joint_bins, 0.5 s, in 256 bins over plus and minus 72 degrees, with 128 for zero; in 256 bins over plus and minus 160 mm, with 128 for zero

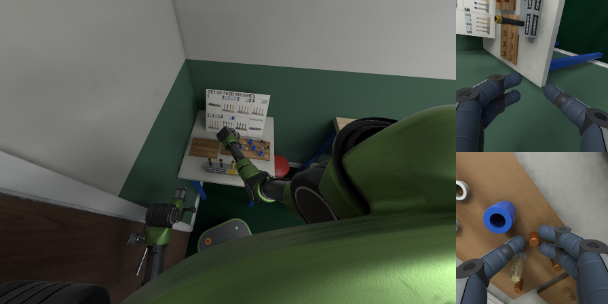R joints -2 15 70 -39 -71 -105, 585 -265 35, 0 0 -100, -43 90 0, 15, tips 0 -17 145, 12 16 147, -12 16 146. L joints -25 -31 137 0 -98 -1, 350 93 193, 67 -33 -66, -60 29 -75, 26, tips 0 22 145, 12 -21 147, -12 -21 147. Torso joints 785. Base. Head -22 60. Camera 94 -25 924, 46 -19 -87, -38 -92 0

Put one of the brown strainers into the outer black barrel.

128 128 128 128 128 128 2 128 135 128 128 120 128 128 123 128 128 128 128 128 128 128 52 128 128 128 128 128 128 128 128 128 128 128 128 128 128 128
